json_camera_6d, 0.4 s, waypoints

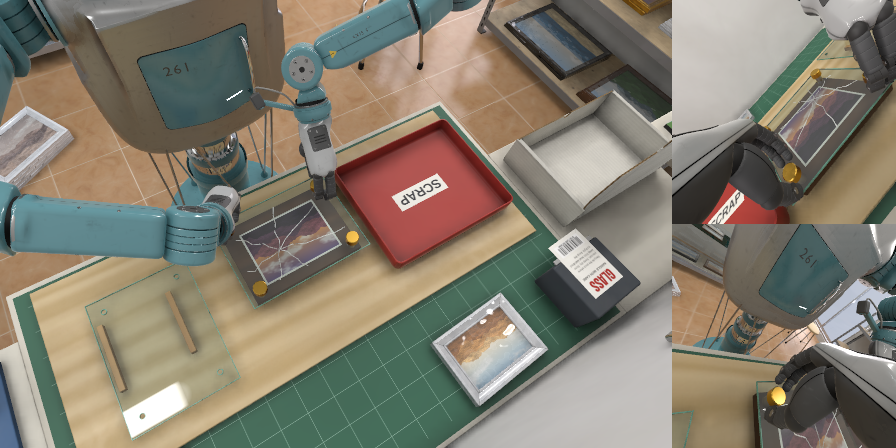R -199 7 770, -7 45 89, 15 -88 45, 31, tips 15 24 124, 24 70 125, 7 70 126. L -38 -80 823, -6 44 90, -39 -84 39, 33, tips 14 -23 124, 23 -71 126, 6 -70 126. Base. Camera 768, 6 -45 -89
{"right": {"position": [-0.199, 0.007, 0.770], "rotation": [-0.986, -0.168, 0.011, 0.155, -0.878, 0.452], "gripper": 0.031, "thumb": [0.015, 0.024, 0.124], "index": [0.024, 0.070, 0.125], "middle": [0.007, 0.070, 0.126]}, "left": {"position": [-0.038, -0.080, 0.823], "rotation": [-0.919, 0.327, -0.219, -0.389, -0.835, 0.388], "gripper": 0.033, "thumb": [0.014, -0.023, 0.124], "index": [0.023, -0.071, 0.126], "middle": [0.006, -0.070, 0.126]}, "base": [0.000, 0.000, 0.000]}

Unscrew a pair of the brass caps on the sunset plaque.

{"right": {"position": [-0.199, 0.007, 0.769], "rotation": [-0.593, -0.737, 0.326, 0.803, -0.508, 0.312], "gripper": 0.035, "thumb": [0.015, 0.022, 0.124], "index": [0.024, 0.072, 0.126], "middle": [0.007, 0.072, 0.126]}, "left": {"position": [-0.038, -0.079, 0.823], "rotation": [-0.938, -0.333, 0.099, 0.342, -0.835, 0.431], "gripper": 0.034, "thumb": [0.014, -0.022, 0.124], "index": [0.023, -0.073, 0.125], "middle": [0.007, -0.072, 0.126]}, "base": [0.000, 0.000, 0.000]}
